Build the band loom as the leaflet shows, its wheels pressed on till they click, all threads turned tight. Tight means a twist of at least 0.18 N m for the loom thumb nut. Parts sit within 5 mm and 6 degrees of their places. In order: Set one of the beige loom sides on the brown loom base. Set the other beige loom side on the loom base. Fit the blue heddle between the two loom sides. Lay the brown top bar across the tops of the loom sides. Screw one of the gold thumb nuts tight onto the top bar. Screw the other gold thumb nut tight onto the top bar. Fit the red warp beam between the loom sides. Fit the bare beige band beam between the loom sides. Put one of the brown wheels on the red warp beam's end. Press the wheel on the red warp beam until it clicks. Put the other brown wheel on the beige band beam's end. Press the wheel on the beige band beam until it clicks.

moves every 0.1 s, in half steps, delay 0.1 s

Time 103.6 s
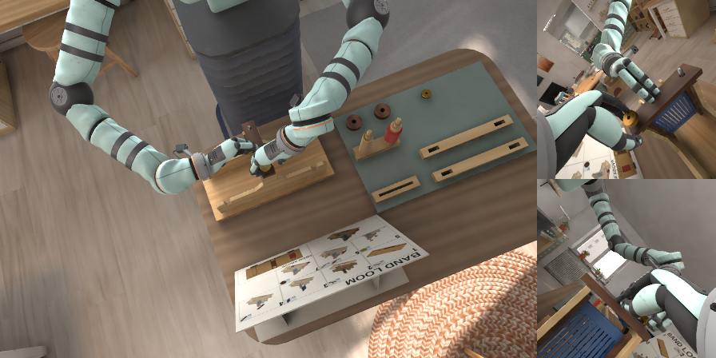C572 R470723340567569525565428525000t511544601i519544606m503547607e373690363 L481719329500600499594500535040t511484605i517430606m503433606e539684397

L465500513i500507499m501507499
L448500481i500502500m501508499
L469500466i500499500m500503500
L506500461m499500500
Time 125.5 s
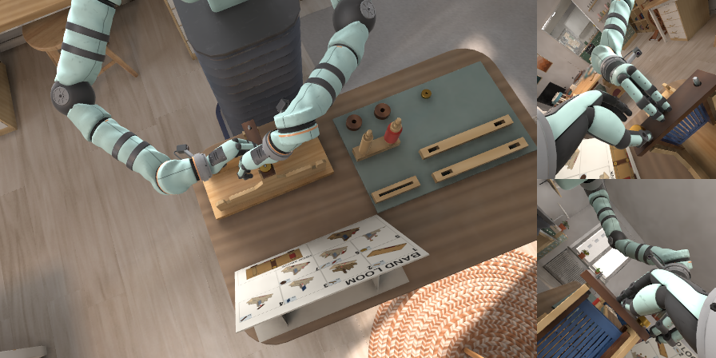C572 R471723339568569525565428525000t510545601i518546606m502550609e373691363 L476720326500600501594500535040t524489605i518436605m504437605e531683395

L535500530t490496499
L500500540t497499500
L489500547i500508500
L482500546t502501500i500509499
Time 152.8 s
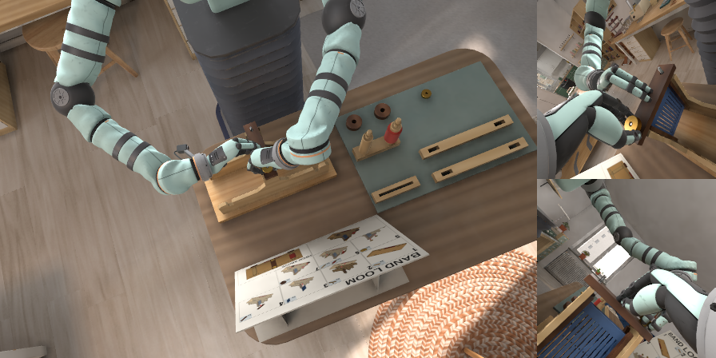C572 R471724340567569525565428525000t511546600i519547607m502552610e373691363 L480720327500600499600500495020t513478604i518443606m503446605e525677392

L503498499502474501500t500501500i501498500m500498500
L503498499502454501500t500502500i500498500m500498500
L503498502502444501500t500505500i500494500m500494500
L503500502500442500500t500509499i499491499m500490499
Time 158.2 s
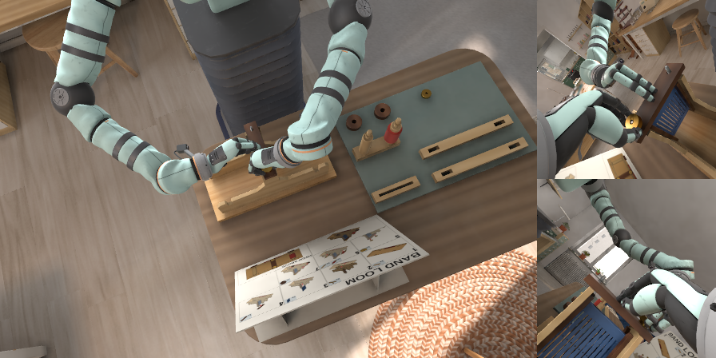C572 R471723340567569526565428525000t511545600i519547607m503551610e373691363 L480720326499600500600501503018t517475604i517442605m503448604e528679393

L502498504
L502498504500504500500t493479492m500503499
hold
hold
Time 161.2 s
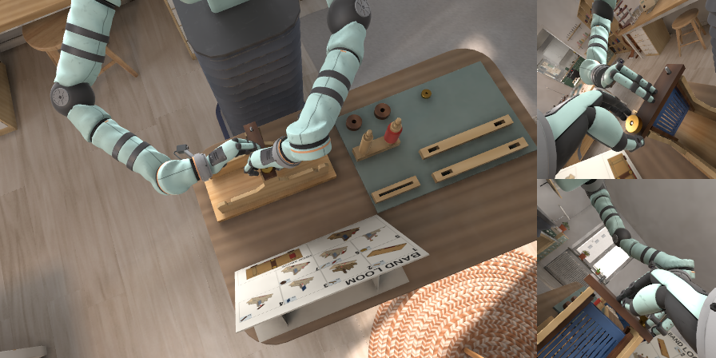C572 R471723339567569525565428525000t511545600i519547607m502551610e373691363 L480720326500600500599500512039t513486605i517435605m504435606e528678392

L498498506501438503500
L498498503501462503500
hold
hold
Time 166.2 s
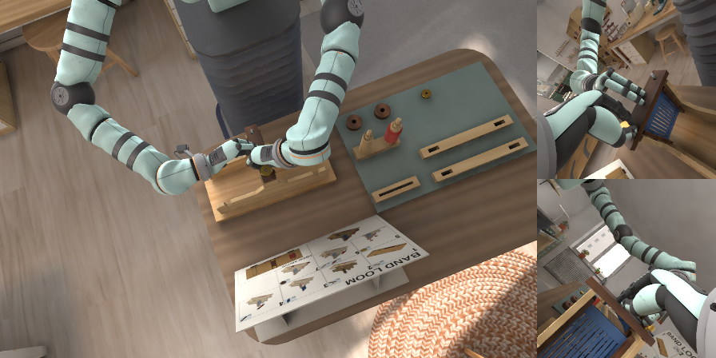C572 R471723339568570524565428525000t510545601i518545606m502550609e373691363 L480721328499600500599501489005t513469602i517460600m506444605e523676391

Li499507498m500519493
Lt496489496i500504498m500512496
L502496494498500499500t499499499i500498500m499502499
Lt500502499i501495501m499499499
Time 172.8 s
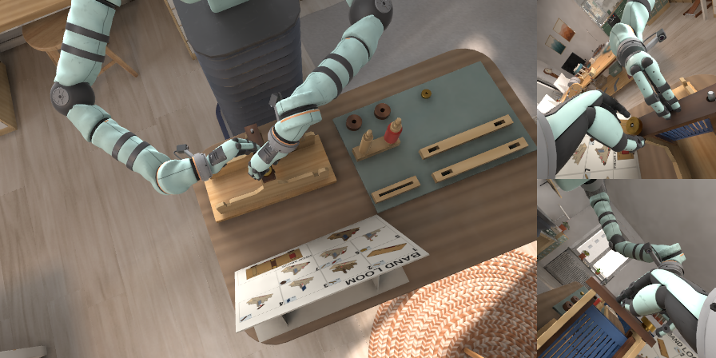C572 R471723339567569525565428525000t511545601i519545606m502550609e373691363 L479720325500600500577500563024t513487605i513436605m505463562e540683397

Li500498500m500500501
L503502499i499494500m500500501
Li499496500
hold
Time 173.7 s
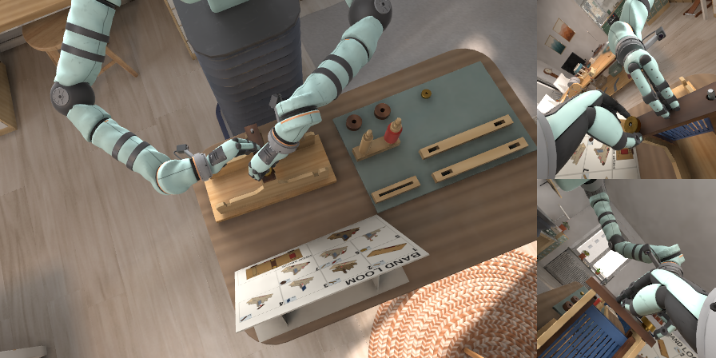C572 R471723339567569525565428525000t511545601i519545606m502550609e373691363 L479721325500600500577500563017t513480605i513439605m505463562e539683397

Lt500501500i500504500
Li500505500
Lt500498499i500501500
Lt501492499i501505499m500500499
Lt501490498i501506498m500500497
Lt500493499
Lt500493499m500500497
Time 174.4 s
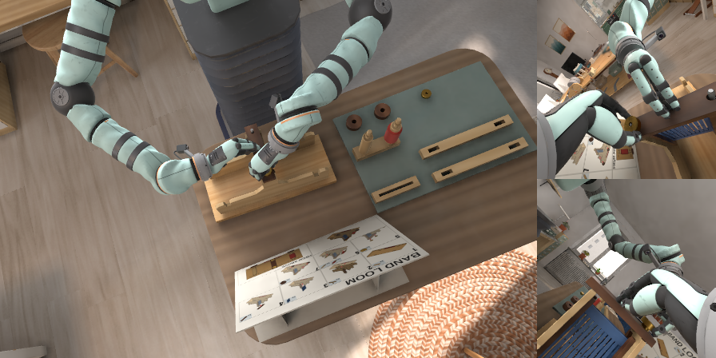C572 R471723339567569525565428525000t511545601i519545606m502550609e373691363 L479721325500600500577500563013t513479605i513442605m505463561e539683397

Lm500500497
Li501507499
Lm500500497
hold
Lt501492498m500500498
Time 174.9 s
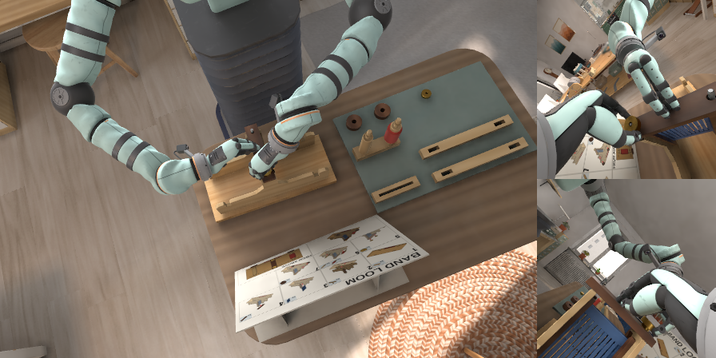C572 R471723339567569525565428525000t511545601i519545606m502550609e373691363 L479720325500600500577500563013t513478605i513442605m505463556e539683397

hold
Lm500499498
Li501508498
hold
Lt501491498m500500499
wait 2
Lt501493498i501507498m500500501
Lt500504500i500496500m500500502
Lt500505500i500495500m500500503
Li499496500m500500503
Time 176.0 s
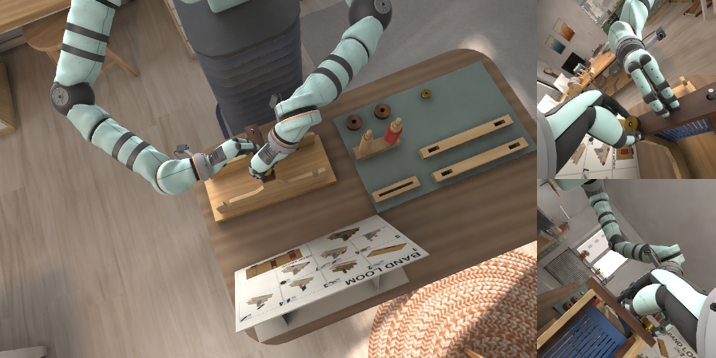C572 R471723339567569525565428525000t511545601i519545606m502550609e373691363 L479721325500600500577500563014t513479605i513442605m505463554e539683397

Lt501502500
Lt502501500m500500502
Lt502499500i500501500
Lt501494499i500507499
Lt500486498i501514498m500500501
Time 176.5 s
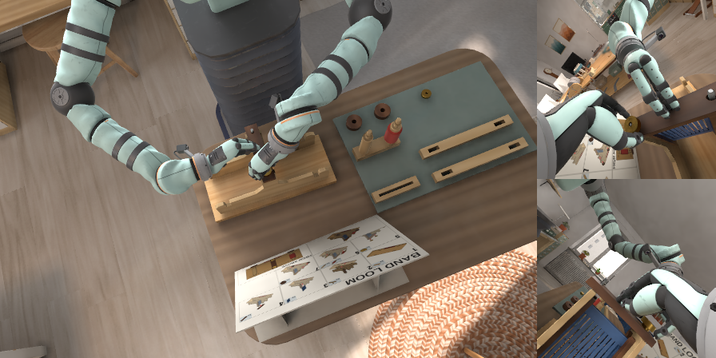C572 R471723339567569525565428525000t511545601i519545606m502550609e373691363 L479720325500600500577500563019t515482605i512438605m505463558e539683397

Lt500482496i502518496
Lt497485496i503516496m500500501
Lt496485496
Lt496485496i504515496
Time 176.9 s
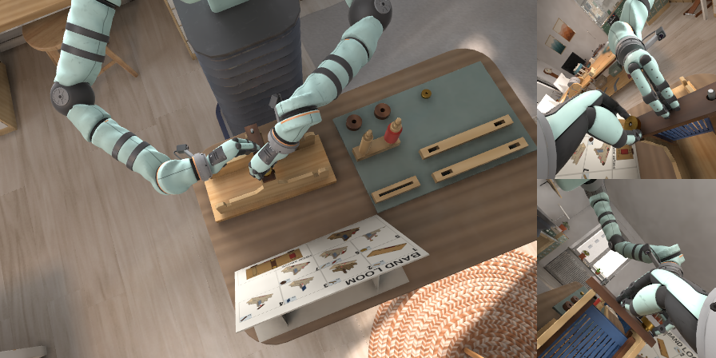C572 R471723339567569525565428525000t511545601i519545606m502550609e373691363 L479720325500600500577500563012t514477604i513443605m505463558e539683397

Lt496484496i504516495m500500501
Lt497482496i504516495
Lt497481496i504517495
Li502517495
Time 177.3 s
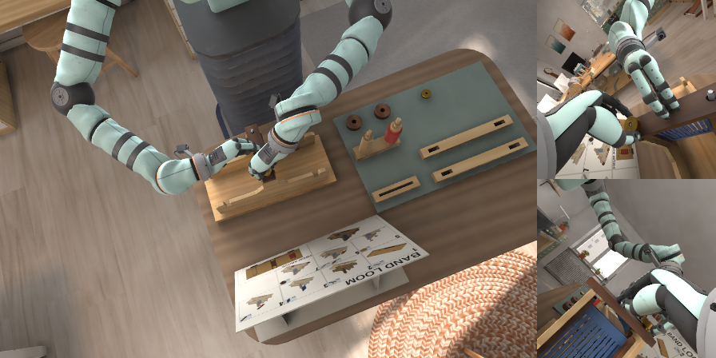C572 R471723339568569525565428525000t511545601i519545606m502550609e373691363 L479720325500600500577500564011t511477605i518444605m505463559e539683397

Lt497480497i500517496
hold
Lt488496499i504502500
Lt487498498i506498500
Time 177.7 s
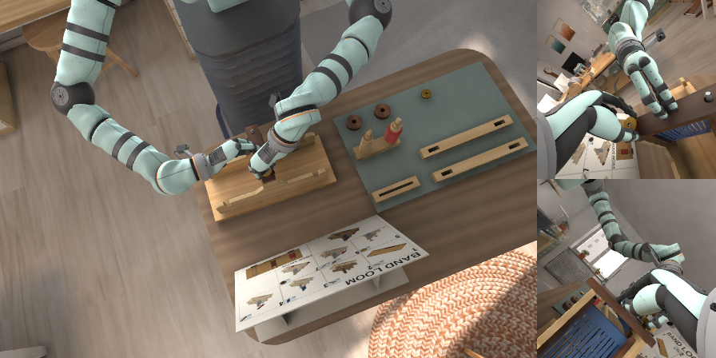C572 R471723339568570525565428525000t510545601i519545606m502549609e373691363 L479720325500600500577500564007t508476607i524449605m505463559e539683397

Lt488499498
Lt498504499i500495500
Lt508507500i492492500
Lt515508500i486492500
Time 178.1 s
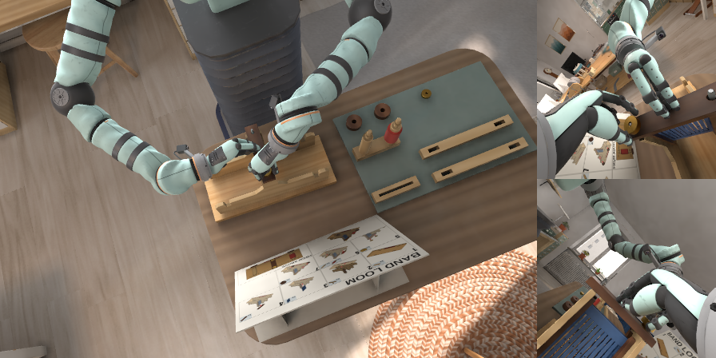C572 R471723339568569525565428525000t511545601i519545606m502549609e373691363 L479721325500600500577500563009t497476605i528445605m505463559e539683397

Lt516506500i485494500
Lt510500499i490502499
Lt505490498i496511498
Lt502483496i501517496
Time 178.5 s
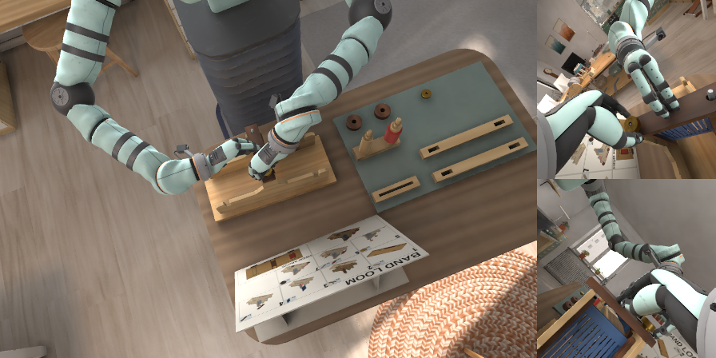C572 R471723339568569525565428525000t511545601i519545606m502549609e373691363 L479721325500600500577500563017t513481605i513439605m505463559e539683397

Lt498484496i503517496
Lt497486496
Lt496485496
Li504516495
Lt496483496
Lt496482496i505517495
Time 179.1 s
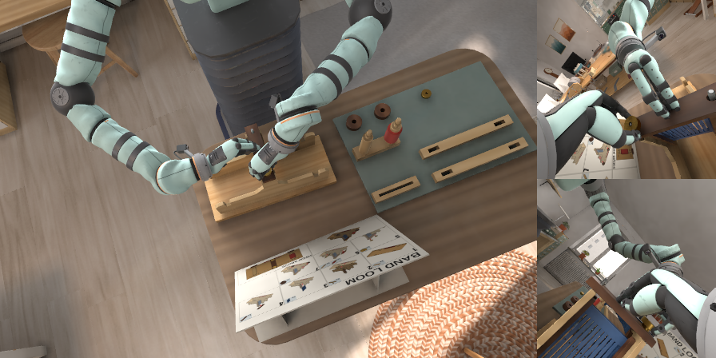C572 R471723339568569525565428525000t511545601i519545606m502549609e373691363 L479720325500600500577500564011t513477604i515443605m505463559e539683397

Lt495481497
Lt496480497i502518495
Li499517495
Lt489495498i504503500
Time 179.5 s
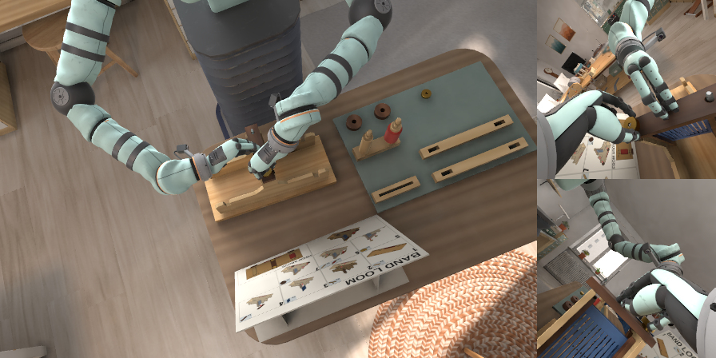C572 R471723339568570525565428525000t510545601i519545606m502549609e373691363 L479720325500600500577500564008t510476606i524447605m505463559e540683397

Lt487498498i504498500
Lt487500498i505495501
Lt495502499i502495500
Lt504506500i495493500
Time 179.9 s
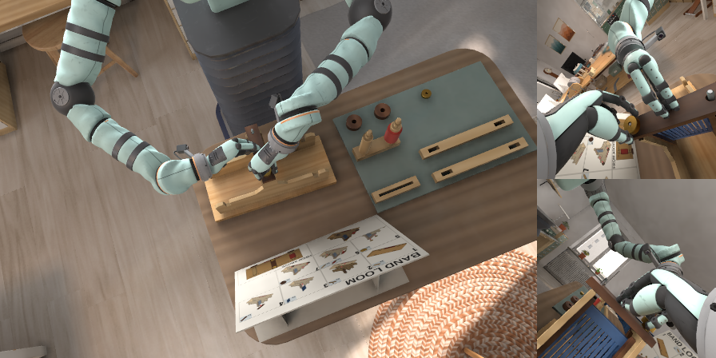C572 R471723339568569525565428525000t511545601i519545606m502549609e373691363 L479721325500600500577500563007t497474605i529447605m505463559e539683397

Lt512508500i487492500
Lt516507500i484493500
Lt513503500i488498500
Lt508494499i495507499
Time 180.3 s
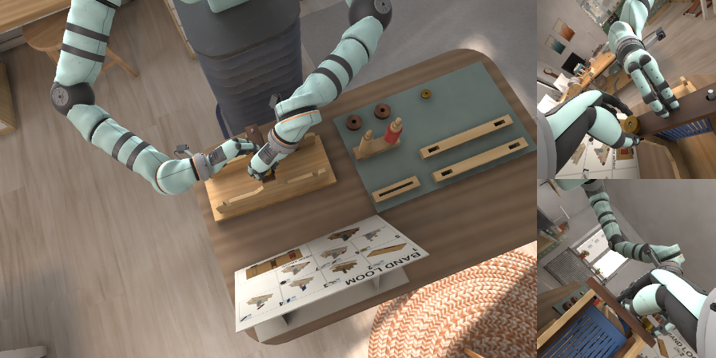C572 R471723339568569525565428525000t511545601i519545606m502549609e373691363 L479720325500600500577500563018t510481605i516438605m505463559e539683397

Lt503485497i500515497
Lt501482496i502518496
Lt497486496
Lt497486496i503516496
Lt496485496i504516495
Lt496484496
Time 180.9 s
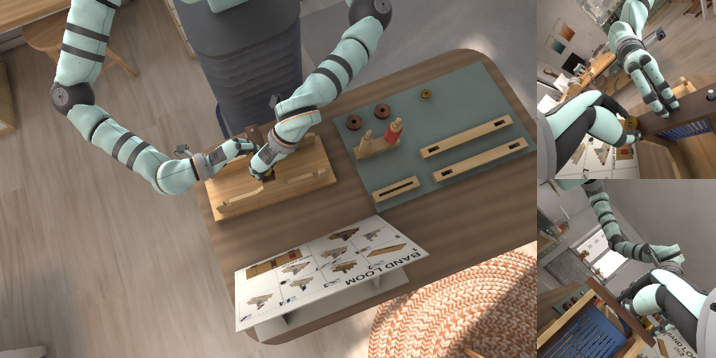C572 R471723339568569525565428525000t511545601i519545606m502549609e373691363 L479721325500600500577500563011t513477605i513443605m505463559e539683397

Lt496483496i504517495
Lt495482496
Lt495481496i503518495
L503498499t496480496i501517495
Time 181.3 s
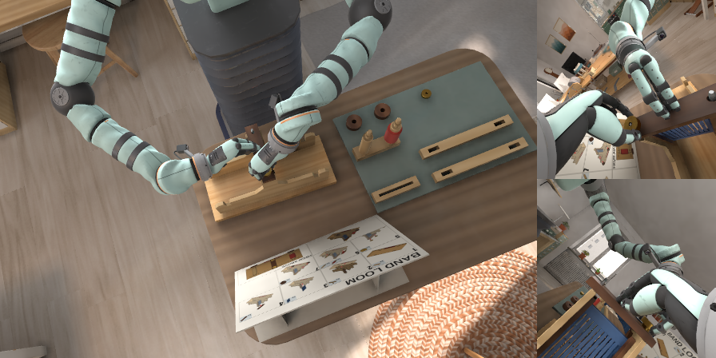C572 R471723339568569525565428525000t511545601i519545606m502549609e373691363 L479720325500600500577500564010t512476605i519444605m505463559e539683397

Lt497480496i499517495
Lt488497499i505502500
Lt486500498i505496500
hold
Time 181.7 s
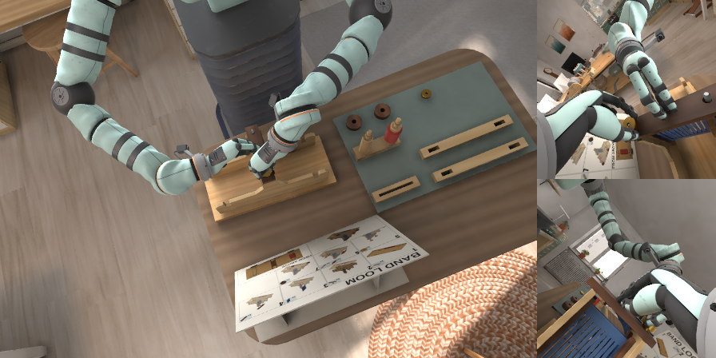C572 R471723339568570524565428525000t510545601i519545606m502549609e373691363 L479720326500600500577500564006t508475607i525450605m505463559e540683397

L501498498t498504499i498493500
Lt509508500i491492500
Lt516508500i485492500
Lt515505500i486496500
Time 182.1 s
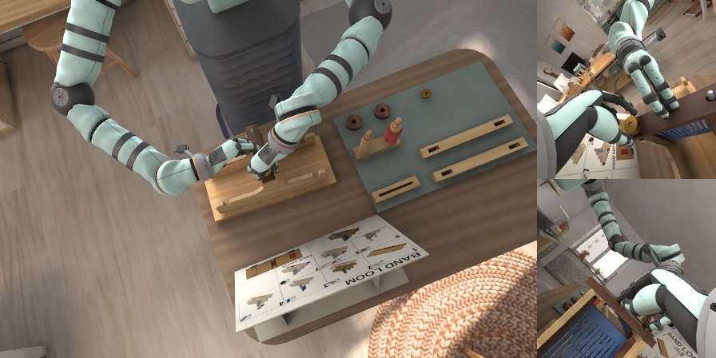C572 R471723339568569525565428525000t511545601i519545606m502549609e373691363 L479720325500600500577500563012t500477605i525442605m505463559e540683397

Lt510498499i492503500
Lt504488498i498512498
Lt502482496i502518496
Lt497485496i502517496
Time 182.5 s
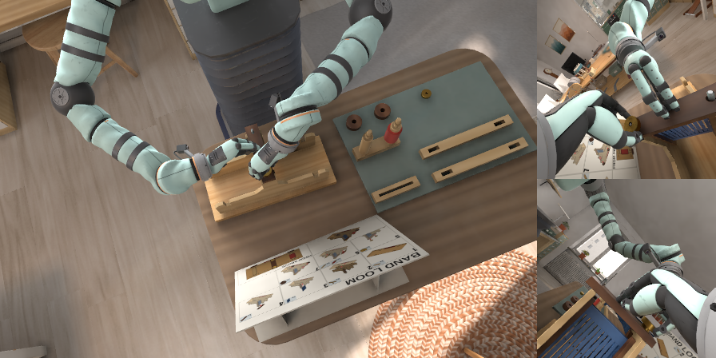C572 R471723339568569525565428525000t511545601i519545606m502549609e373691363 L479720325500600500577500563014t514478604i513441605m505463559e540683397

hold
Lt496486496i503516495
Lt497485496i504516495
Lt497484496
Lt496483496i504517495
hold
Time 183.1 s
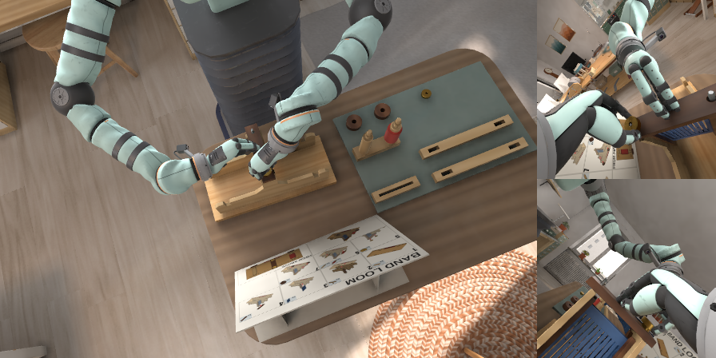C572 R471723339568569525565428525000t511545601i519545606m502549609e373691363 L479720325500600500577500564011t513477605i515443605m505463559e540683397

Lt495482496i503518495
hold
Lt491499500i504501500
Lt489501499i504498500
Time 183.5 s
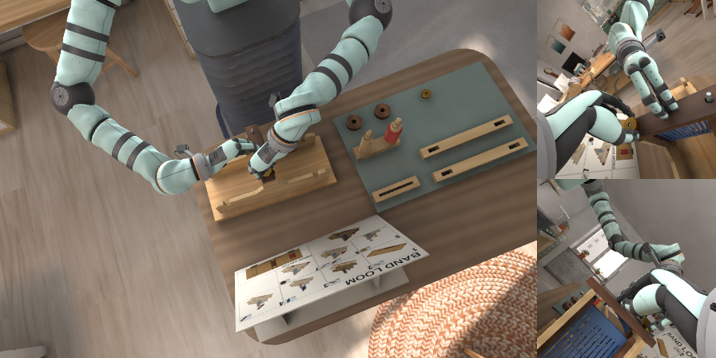C572 R471723339568569525565428525000t511545601i519545606m502549609e373691363 L479720325500600500577500564009t510476606i521445605m505463559e540683397

Lt489502499i504497500
L501498498t497503499i501496500
Lt505505500i495495500
Lt511505500i489495500
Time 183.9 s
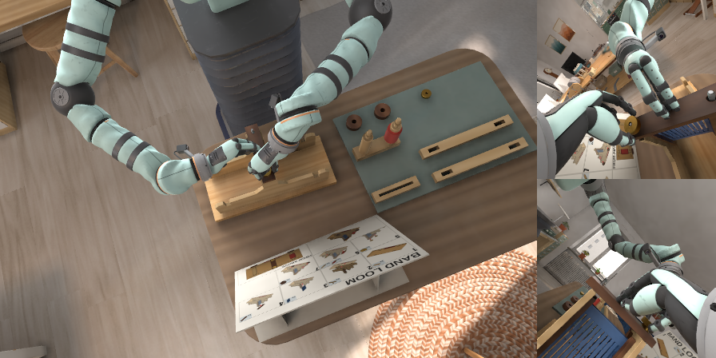C572 R471723339568569525565428525000t511545601i519545606m502549609e373691363 L479720325500600500577500563012t500477605i525443606m505463559e539683397

Lt513504500i488497500
Lt510499499i492501499
Lt505491498i497509498
Lt502484497i501516497
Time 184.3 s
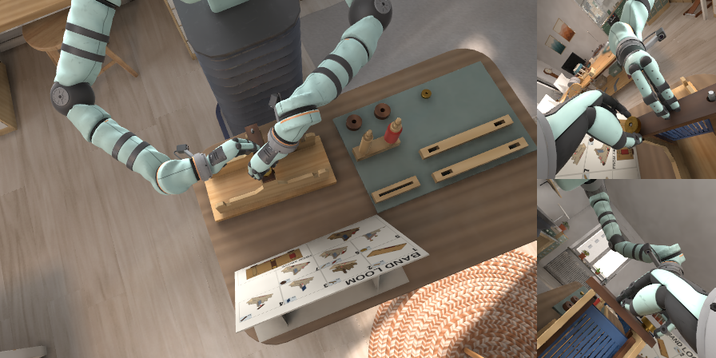C572 R471723339568569525565428525000t511545601i519545606m502549609e373691363 L479720325500600500577500563019t513482605i513438605m505463559e539683397

Lt500483496i502517496
Lt496486496
hold
Lt497486496i503515496
Lt497485496
L503498499i504516495
hold
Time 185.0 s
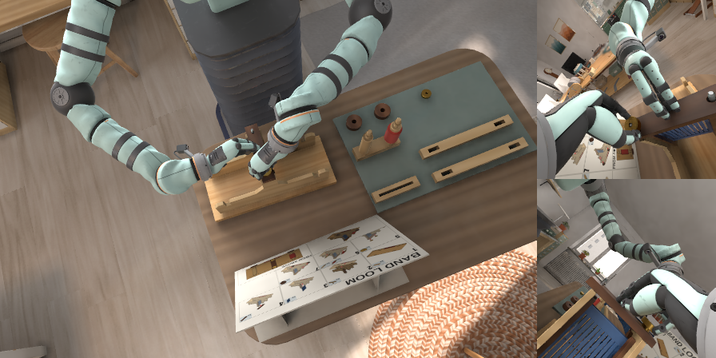C572 R471723339568569525565428525000t511545601i519545606m502549609e373691363 L479720325500600500577500564011t513477604i514443605m505463559e539683397

Lt496484496i503516495
hold
Li502517495
Lt493502500i504499500
Lt492505500i505497500
Li502496500
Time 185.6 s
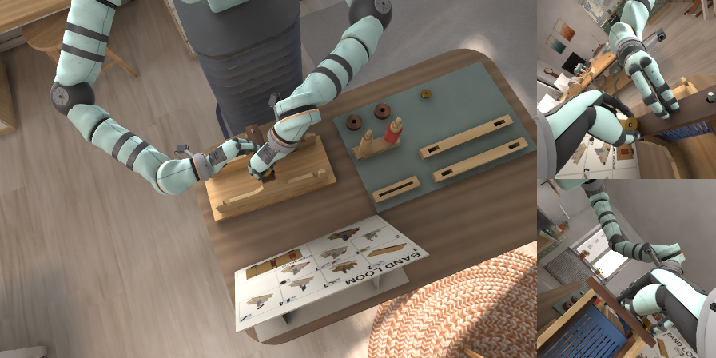C572 R471723339568569525565428525000t511545601i519545606m502549609e373691363 L479720325500600500577500564012t510478605i519443605m505463559e539683397

Lt500504500i498496500
Lt505503500i494497500
Lt508502500i492498500
Lt507499500i494501500
